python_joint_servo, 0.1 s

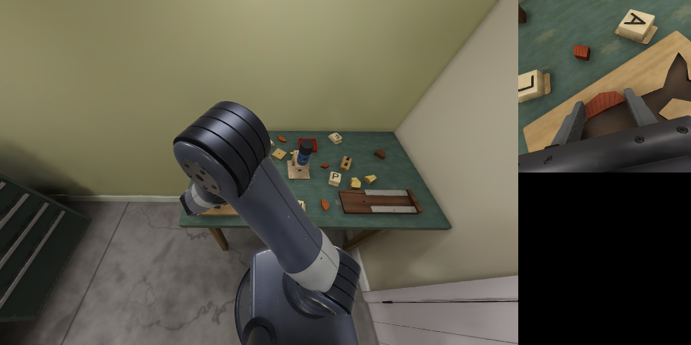R joints -60 43 104 -65 46 -48, 391 284 33, 62 -22 -75, -33 -94 0, 56. Torso joints 517. Base. Camera 13 154 673, 58 -1 -81, -1 -100 0
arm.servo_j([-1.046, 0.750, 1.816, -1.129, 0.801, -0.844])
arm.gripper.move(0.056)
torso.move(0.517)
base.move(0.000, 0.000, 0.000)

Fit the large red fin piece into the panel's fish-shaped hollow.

arm.servo_j([-1.045, 0.752, 1.815, -1.129, 0.801, -0.844])
arm.gripper.move(0.066)
